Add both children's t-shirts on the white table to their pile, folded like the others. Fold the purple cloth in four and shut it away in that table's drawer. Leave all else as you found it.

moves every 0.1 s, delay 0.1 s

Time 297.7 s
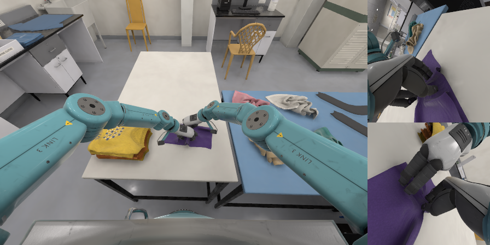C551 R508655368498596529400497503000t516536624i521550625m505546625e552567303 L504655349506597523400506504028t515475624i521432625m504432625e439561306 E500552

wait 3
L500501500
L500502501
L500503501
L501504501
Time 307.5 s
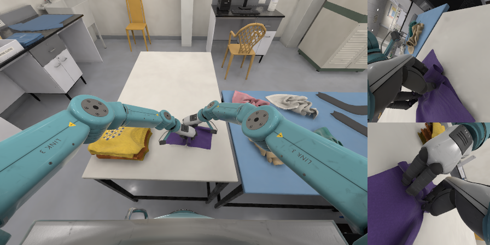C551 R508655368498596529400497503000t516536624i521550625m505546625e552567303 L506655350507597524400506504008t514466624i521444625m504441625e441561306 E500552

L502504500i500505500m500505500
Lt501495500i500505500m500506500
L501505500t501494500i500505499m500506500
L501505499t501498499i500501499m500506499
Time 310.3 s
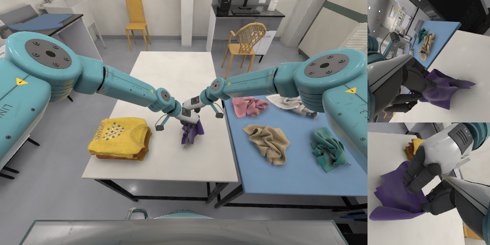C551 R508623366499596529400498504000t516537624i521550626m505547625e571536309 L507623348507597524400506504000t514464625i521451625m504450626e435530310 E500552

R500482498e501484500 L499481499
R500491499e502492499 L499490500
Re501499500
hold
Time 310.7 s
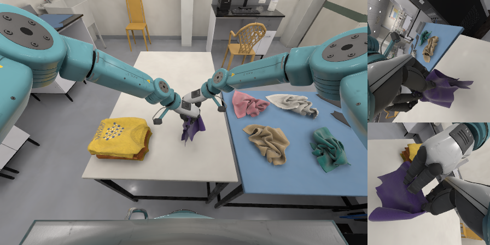C551 R508615365499596529400498503000t516537624i521550626m505547625e572529309 L507615347507597524400506504000t514464625i521451625m504450626e435522309 E500552

hold
hold
hold
hold
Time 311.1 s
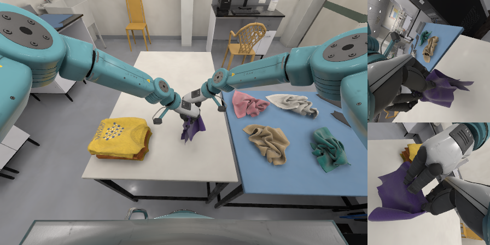C551 R508615365499596529400498503000t516537624i521550626m505547625e572529309 L507614347507597524400506504000t514464625i521451625m504450626e435522309 E500552

hold
hold
hold
hold
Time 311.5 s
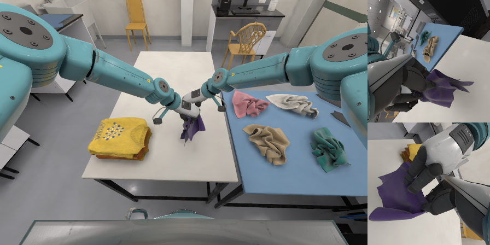C551 R508615365499596529400498503000t516537624i521550626m505547625e572529309 L507615347507597524400506504000t514464625i521451625m504450626e435522309 E500552

hold
hold
hold
hold
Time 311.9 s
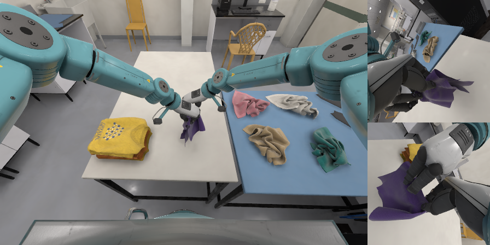C551 R508615365499596529400498503000t516537624i521550626m505547625e572529309 L507615347507597524400506504000t514464625i521451625m504450626e435522309 E500552

hold
hold
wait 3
R502500497 L502500496
R505501492 L505501492
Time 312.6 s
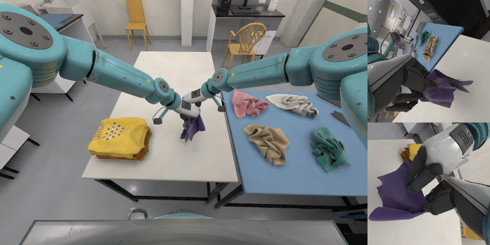C551 R508615365499596529400498503000t516537624i521550626m505547625e572529309 L507615347507597524400506504000t514464625i521451625m504450626e435522309 E500552

R508503487 L508503487
R509505484 L509505484
R509509484 L509508484
R508512486 L508512486
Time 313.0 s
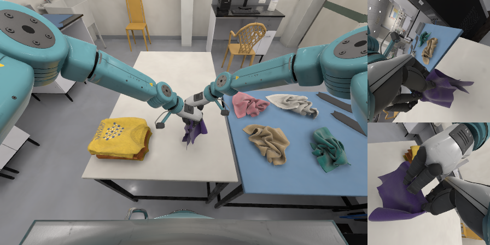C551 R510616361499596529400497504000t516537624i521550626m505547625e576527308 L510616342507597524400506504000t514464625i521451625m504450626e436522309 E500552

R505516491 L505516491
R501519496 L502519496
R498520501 L499520501
R496520502 L496520502
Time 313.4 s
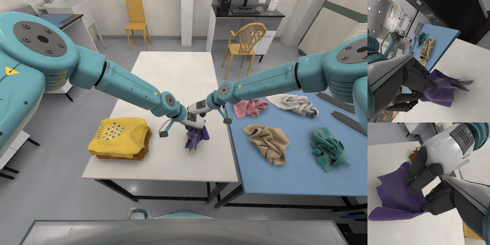C551 R513622357499596529400498504000t516537624i521550626m505547625e578530308 L512622338507597524400506504000t514464625i521451625m504450626e438526310 E500552

R494519503 L493519504
R491518504 L491518504
R488516505 L488516505
R486514505 L487514505
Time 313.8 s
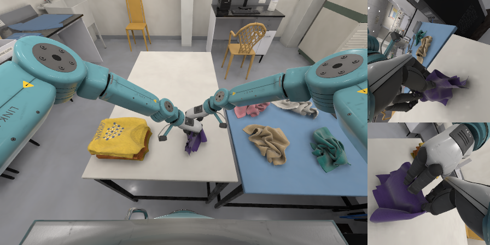C551 R510630358499596529400498503000t516537624i521550626m505547625e575538309 L509630340507597523400506504000t514464625i521451625m504450626e436534310 E500552

R488511505 L488511504
R491507504 L491507503
R495503502 L495503502
hold
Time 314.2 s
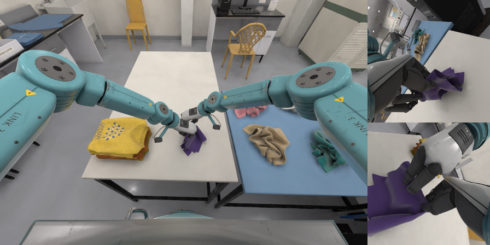C551 R505635360499596529400498503000t516537624i521550626m505547625e570544309 L505635341507597524400506504000t514464625i521451625m504450626e433539310 E500552

hold
hold
hold
R495503500 L495503500
R490507500 L489507500
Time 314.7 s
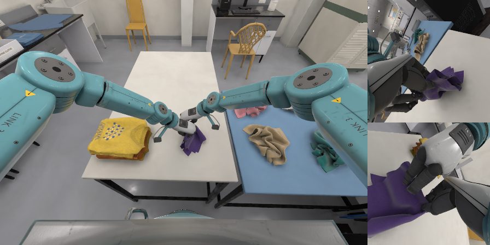C551 R505635360499596529400498503000t516537624i521550626m505547625e569544309 L504635342507597524400506504000t514464625i521451625m504450626e432539310 E500552

R483512501 L483512501
R479515502 L479515502
R477518501 L477518501
R477518501 L477518501
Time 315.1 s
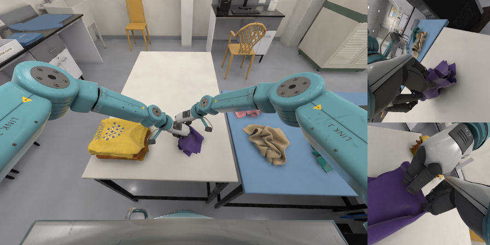C551 R497640360499596528400498503000t516537624i521550626m505547625e563549309 L497640342507597524400506504000t514464625i521451625m504450626e427543309 E500552

R478519501 L478519500
R479519501 L479519501e484521492
R483516501 L483516501
R488512500 L488512501
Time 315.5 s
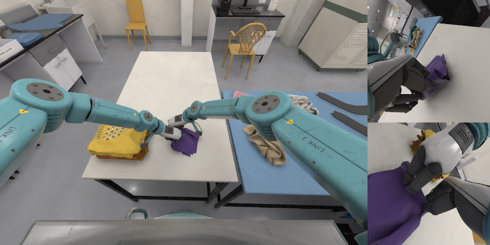C551 R488648361499596528400498503000t516537624i521550626m505547625e552559306 L488648342507597524400506505000t514464625i521451625m504450626e420551306 E500552

R494506500 L495506500
L499502500
hold
hold
hold
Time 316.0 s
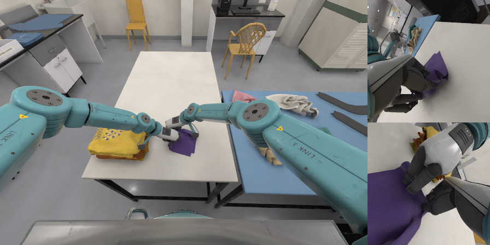C551 R486650361499596529400498503000t516537624i521550626m505547625e547563304 L485651342507597524400506504000t514464625i521451625m504450626e418554305 E500552

Rt500513495i499491496m500497498 Lt503482493i499509496m500503497
Rt500502498i500503500m499509500 Lt502494497i500496500m500493499
Rt499489500i500516501m499520500 Lt501509499i500482501m500482500
Rt499484500i500521500m500524500 Lt501515500i500479500m500485500
Rt499484501i500519499 Lt500517500i500480499m500484500
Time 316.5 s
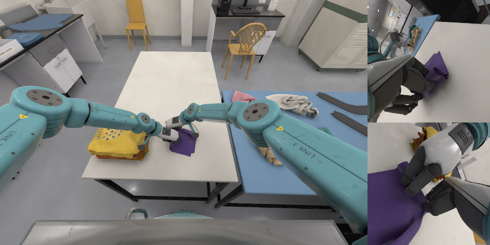C551 R486650361499596529400498503003t516537623i521554626m504554625e547563304 L486651342507597524400506504003t515463624i521446626m504443625e418554305 E500552

Ri500510499m500509500 Lt500510500i500490499
Rt500497500m500503500 Lt500503500i500497500m500495500
hold
hold
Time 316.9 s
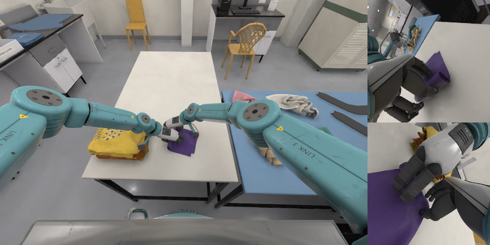C551 R486650361499596529400498503036t515521624i521572625m504572625e547563304 L486651342507597524400506504036t515479624i521427625m504428625e418554305 E500552

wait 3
R500492500e508495503 L499491500
R501482500e513485508 L499479499
R502470501e516472512 L499466499
R503466500500501500500 L498460498
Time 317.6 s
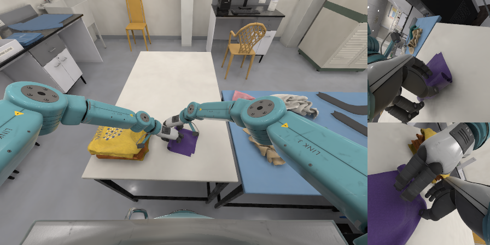C551 R486647361499596529400497504036t515521624i521572625m504572625e550560305 L485647342507597524400506504036t515479624i521428625m504428625e417550305 E500552

R504470500500505502500 L497464498499496499500
R506479499499509504500 L497472497499491497500
R508487497499512505500 L496481497498487496500
R510490497499514506500 L495485497498485496500
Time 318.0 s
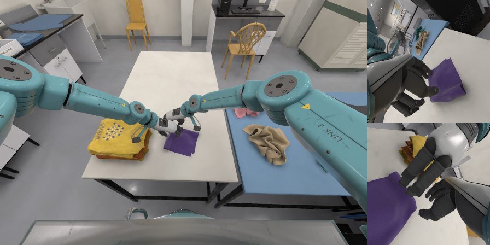C551 R488635361498596529401495510036t515521624i521572625m504572625e556547309 L484632341507597524400508498036t515479624i521428625m504428625e413537306 E500552

R512493496499515506500 L494488496499485496500
R514494495499515506500 L495489495499485496500
R517494493499515506500 L494490495499484496500
R519494492499515506500e519490500 L493491495499484496500
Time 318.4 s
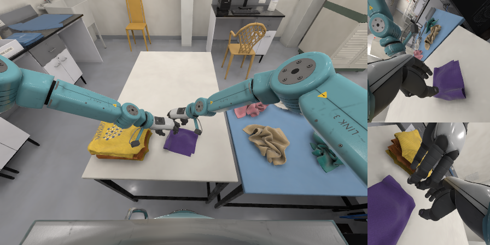C551 R493632359496596528406487531036t515521624i521572625m504572625e560538310 L482626340508597523404513477036t515479624i521428625m504428625e408532304 E500552

R522496491499515506500e526495498 L492492495499485496500
R523496490499515506500e529500497 L492493495498485496500
R525497489499515506500e535504494 L492494494498485496500
R527498487499515506500e539511491 L491495493499484496500e483509491
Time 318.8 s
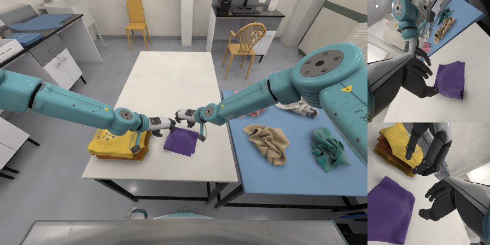C551 R501629355493596528417479551036t515521624i521572625m504572625e570536310 L479623337508597523412518455036t515479624i521428625m504428625e403531301 E500552

R530498487499515506500e543515488 L490496493499484496500e480514487
R531499486499515506500e544519483 L489497492499485496500e479516487
R533499485499516506500e545522478 L488497492499485496500e480519485
R534499485499515506500e543523475 L488498492499485496500e481520484
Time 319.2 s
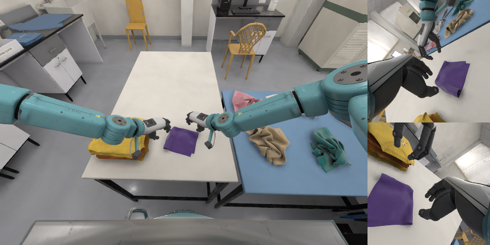C551 R513628350491595529432473568036t515521624i521572625m504572625e587541305 L475621334509597523426522436036t515479624i521428625m504428625e395536296 E500552

R529500487500512505500 L490499493499488497500
R521500491500509504500 L493500495499491497500
R511500495 L496500498
hold
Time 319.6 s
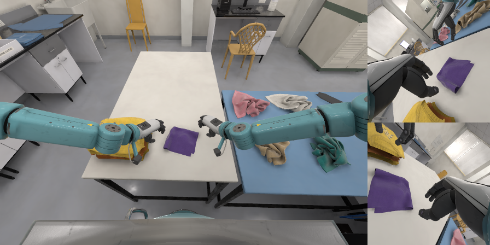C551 R525628344489595530448469579036t515521624i521572625m504572625e602548296 L471620332509597523440524424036t515479624i521428625m504428625e389542291 E500552

hold
hold
hold
L500503501502497499500t500502500i500498500m500498500
L500506502503493498500t500507500i500493500m500493500
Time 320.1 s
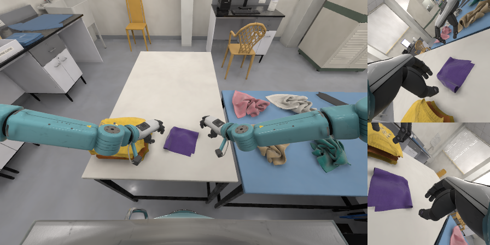C551 R526628344489595530449469580036t515521624i521572625m504572625e603549295 L470620331510597524441525423036t515479624i521428625m504428625e389543291 E500552

L499511503505490497500
L499515504507488496500
L499518505507487495500
L499520507507486494500
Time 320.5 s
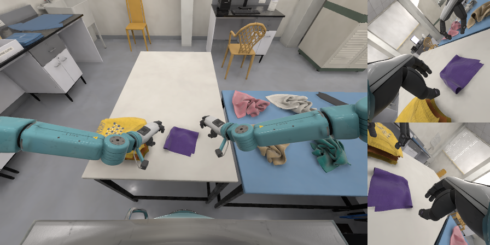C551 R526628344489595530449469580036t515521624i521572625m504572625e603549295 L470625333510594532455533417049t515485624i521421626m504421625e390551290 E500552

L500522507508486494500e513531498
L500524507508486495500
L500524508508486495500
L500526509508487495500
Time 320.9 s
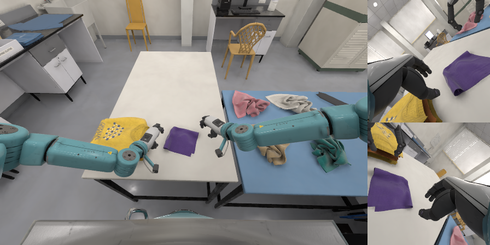C551 R526628344489595530449469580036t515521624i521572625m504572625e603549295 L470634337510589544475545414049t515485624i521421625m504421625e395564288 E500552

L501529510508490496500
L501530510507493498500e524525497
L501526509506495499500e521519499
L501519507504497500500
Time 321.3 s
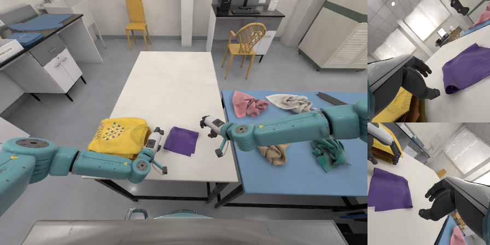C551 R526628344489595530449469580036t515521624i521572625m504572625e603549295 L470646341507583555489555417049t515485624i521421625m504421625e404577286 E500552

R500500500 L500511503502498500500
hold
hold
hold
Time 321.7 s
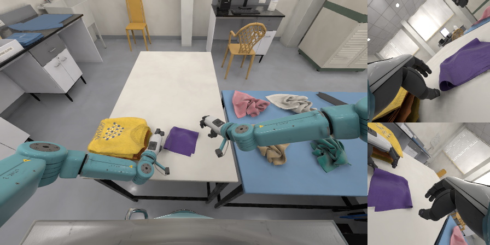C551 R526628344489595530449469580036t515521624i521572625m504572625e603548295 L470650343506582557491558419049t515485624i521421625m504421625e408581286 E500552

L500493498498501501500
L501485495495502501500
L502478492491502501500
L505477491488503501500
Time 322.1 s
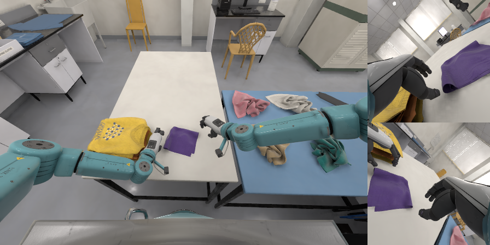C551 R526628344489595530449469580036t515521624i521572625m504572625e603548295 L470646341506584553490554416049t515485624i521421625m504421625e406578286 E500552

L510484492486503502500e495480511
L514493495486503503500e505484514
L521499496485503503500e513489515
L525501497485503503500e517492515
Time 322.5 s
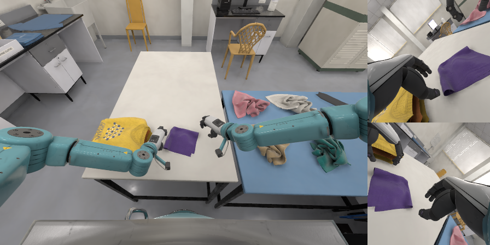C551 R526628344489595530449469580036t515521624i521572625m504572625e603549295 L475641338505593535484536408049t515485624i521421625m504421625e403571290 E500552

L527501498486503503500e521492516
L528501498486503503500e523492516
L526502499485503503500e523491515
L522504499485503502500e522492513
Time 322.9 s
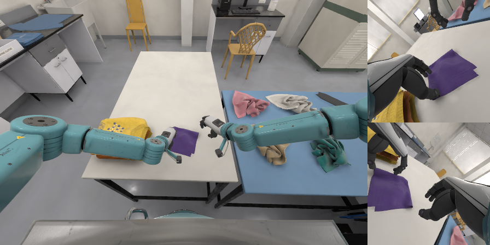C551 R526628344489595530449469580036t515521624i521572625m504572625e603549295 L486642336502599515479515403049t515485624i521421625m504421625e412568297 E500552

L516511500486502502500
L512519499486501503500
L508521500489500503500
L505519500493500501500
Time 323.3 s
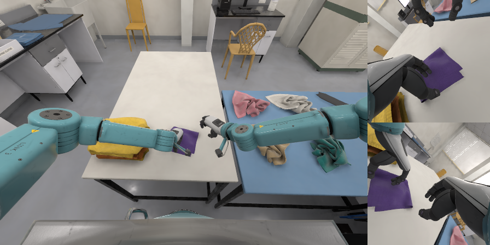C551 R526628344489595530449469580036t515521624i521572625m504572625e603549295 L492647335498600494477494403049t515485624i521421625m504421625e421566301 E500552

L502511500497500500500
L500504500499500500500
hold
hold
hold
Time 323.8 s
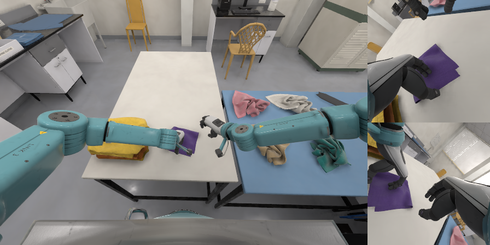C551 R526628344489595530449469580036t515521624i521572625m504572625e603548295 L493651335497599490477490403049t515485624i521421625m504421625e424568301 E500552

hold
L500501500
L500502500
hold
L500502500
hold
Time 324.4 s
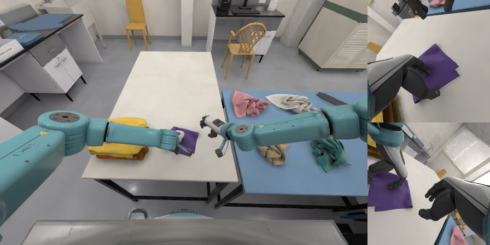C551 R526628344489595530449469580036t515521624i521572625m504572625e603549295 L493652335497599490477490403049t515485624i521421625m504421625e424569301 E500552

L500502499
hold
L500502500
hold
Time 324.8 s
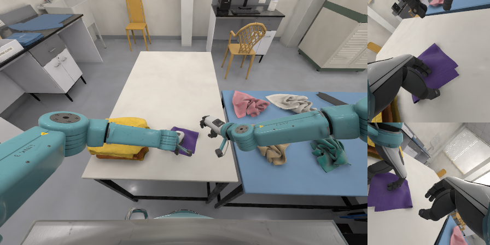C551 R526628344489595530449469580036t515521624i521572625m504572625e603549295 L493653334498599490477490403049t515485624i521421625m504421625e424569300 E500552

L500502500
hold
hold
hold
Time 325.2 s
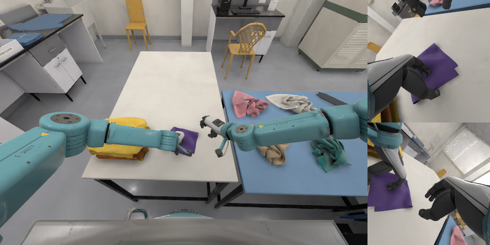C551 R526628344489595530449469580036t515521624i521572625m504572625e603549295 L493653335498599490477490403049t515485624i521421625m504421625e425569300 E500552

hold
L500501500
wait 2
L500501500
L500502500i499499500
hold
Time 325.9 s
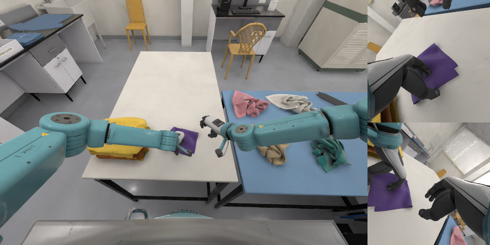C551 R526628344489595530449469580036t515521624i521572625m504572625e603549295 L493653335498599490477490403049t515485624i521421625m504421625e425569300 E500552

L500501498
L499501496i500499500
L498501493
L498501489
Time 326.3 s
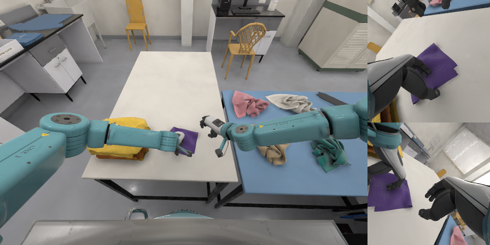C551 R526628344489595530449469580036t515521624i521572625m504572625e603549295 L493654334498600490477490403050t515486624i520420625m504421625e424570300 E500552

L498501486
L498501486
L498501486i501501500
L498500485
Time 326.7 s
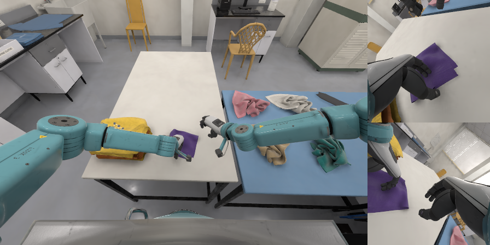C551 R526628344489595530449469580036t515521624i521572625m504572625e603549295 L492654329498600490477490403050t515486624i521420625m504421625e422571299 E500552

L498500486
L498501487i500502500
L498501491
L499500495
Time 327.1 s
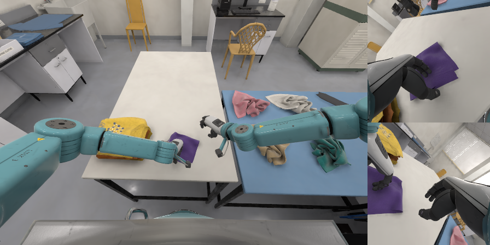C551 R526628344489595530449469580036t515521624i521572625m504572625e603549295 L492654323498600490477490403050t515486624i521420625m504421625e420572298 E500552

hold
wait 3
L500501500
L501502500
L502502498500498500500
